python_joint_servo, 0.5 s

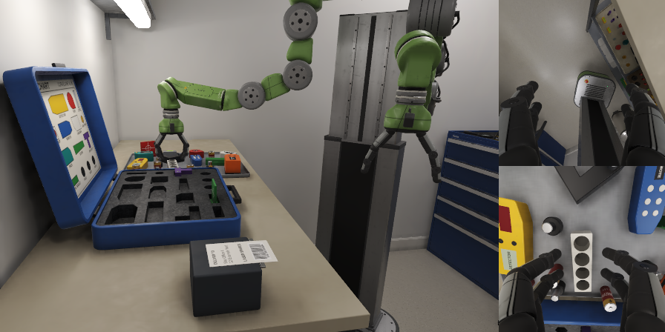R joints 62 -1 53 46 139 121 -66, 295 -607 911, 0 0 -100, -79 62 0, 61, tips 18 -38 147, 18 39 147, -18 39 147, -18 -38 147. L joints 6 -49 85 80 69 -158 164, 370 229 1026, 0 0 -100, 19 -98 0, 126, tips 18 74 147, 18 -74 147, -18 -74 147, -18 74 147. Torso joints 811. Base. Camera 1179 376 1225, -79 -55 -26, -58 82 3
right.servo_j([1.091, -0.013, 0.927, 0.799, 2.419, 2.117, -1.151])
right.gripper.move(0.061)
right.move_thumb(0.018, -0.038, 0.147)
right.move_index(0.018, 0.039, 0.147)
right.move_middle(-0.018, 0.039, 0.147)
right.move_ring(-0.018, -0.038, 0.147)
left.servo_j([0.111, -0.859, 1.492, 1.402, 1.202, -2.761, 2.855])
left.gripper.move(0.126)
left.move_thumb(0.018, 0.074, 0.147)
left.move_index(0.018, -0.074, 0.147)
left.move_middle(-0.018, -0.074, 0.147)
left.move_ring(-0.018, 0.074, 0.147)
torso.move(0.811)
base.move(0.000, 0.000, 0.000)

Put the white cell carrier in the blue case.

right.servo_j([1.087, -0.007, 0.878, 0.804, 2.452, 2.058, -1.114])
right.gripper.move(0.045)
right.move_thumb(0.018, -0.030, 0.146)
right.move_index(0.018, 0.030, 0.146)
right.move_middle(-0.018, 0.029, 0.147)
right.move_ring(-0.018, -0.029, 0.146)
